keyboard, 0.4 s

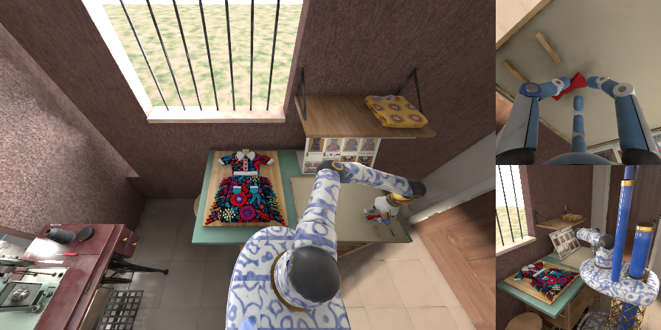R 614 793 314, -1 100 0, -48 0 88, 31, tips 0 -23 147, 20 12 147, -20 12 146. Base. Head 0 52. Camera 829, 0 78 62, 100 0 0

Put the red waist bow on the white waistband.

> a1 f13
